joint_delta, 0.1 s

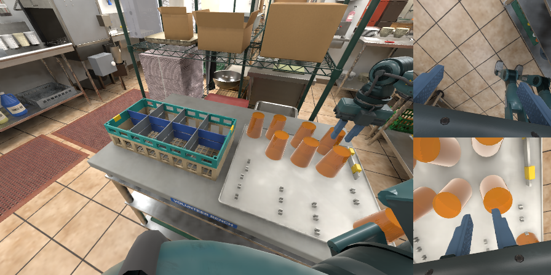R joints 85 95 -81 94 -89 93 39, 344 -565 173, 1 0 -100, -63 -77 0, 30. L joints 111 83 -92 106 -82 107 -155, 374 433 257, 0 0 -100, 0 -100 0, 110. Torso joints 431. Base. Head -18 42. Camera 109 -26 516, 71 -23 -67, -30 -95 0

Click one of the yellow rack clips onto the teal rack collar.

R538533452439493490406500 L500500501500500500501500
